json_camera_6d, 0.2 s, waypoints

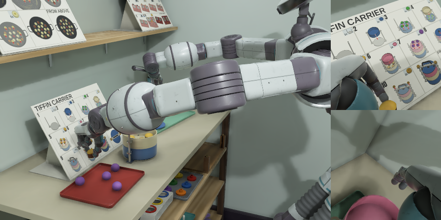R -66 -93 2145, 2 93 36, 26 -35 90, 119, tips 22 -37 138, 30 151 138, 6 152 139. L -276 151 1345, -2 81 59, 81 36 -47, 12, tips 22 -37 152, 23 -82 154, 9 -56 79. Base. Camera 635, 1 -96 -29
{"right": {"position": [-0.066, -0.093, 2.145], "rotation": [-0.965, -0.079, 0.251, 0.263, -0.351, 0.899], "gripper": 0.119, "thumb": [0.022, -0.037, 0.138], "index": [0.030, 0.151, 0.138], "middle": [0.006, 0.152, 0.139]}, "left": {"position": [-0.276, 0.151, 1.345], "rotation": [0.592, -0.462, 0.660, 0.806, 0.360, -0.471], "gripper": 0.012, "thumb": [0.022, -0.037, 0.152], "index": [0.023, -0.082, 0.154], "middle": [0.009, -0.056, 0.079]}, "base": [0.000, 0.000, 0.000]}

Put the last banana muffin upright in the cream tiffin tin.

{"right": {"position": [-0.066, -0.094, 2.144], "rotation": [-0.965, -0.080, 0.251, 0.262, -0.352, 0.899], "gripper": 0.119, "thumb": [0.022, -0.037, 0.138], "index": [0.030, 0.151, 0.138], "middle": [0.006, 0.152, 0.139]}, "left": {"position": [-0.274, 0.136, 1.364], "rotation": [0.537, -0.474, 0.698, 0.842, 0.344, -0.415], "gripper": 0.001, "thumb": [0.022, -0.043, 0.152], "index": [0.024, -0.075, 0.152], "middle": [0.009, -0.056, 0.079]}, "base": [0.000, 0.000, 0.000]}
